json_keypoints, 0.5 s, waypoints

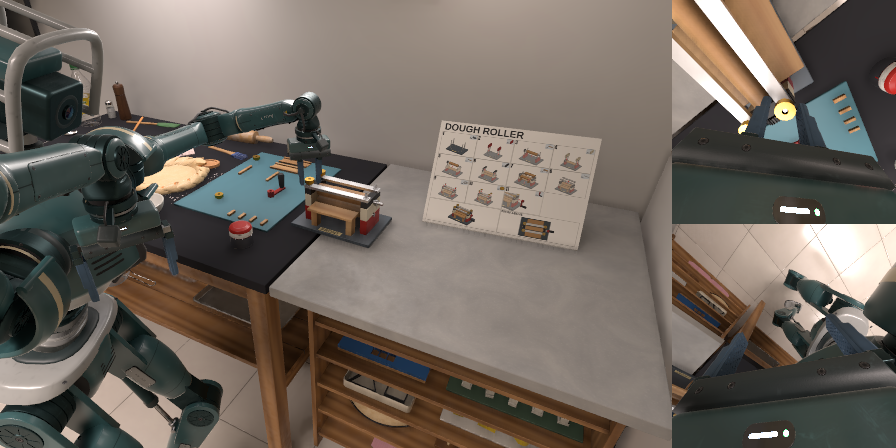R 199 -120 1133, 0 -1 -100, -84 -54 1, 110. L 462 435 1040, 1 1 -100, -97 -24 -1, 36. Base. Camera 510 -673 1573, 2 85 -52, 100 -2 0
{"right": {"points": [199.8, -119.8, 1253.3, 254.4, -85.6, 1133.0, 144.6, -155.3, 1133.7]}, "left": {"points": [461.5, 433.7, 1159.6, 435.0, 428.2, 1039.4, 489.5, 441.5, 1039.9]}, "base": [0.0, 0.0, 0.000]}

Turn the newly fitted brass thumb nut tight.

{"right": {"points": [199.7, -119.8, 1253.0, 254.2, -85.5, 1132.7, 144.5, -155.3, 1133.4]}, "left": {"points": [460.7, 433.5, 1159.8, 455.3, 407.9, 1039.3, 469.1, 462.2, 1040.2]}, "base": [0.0, -0.1, 0.000]}
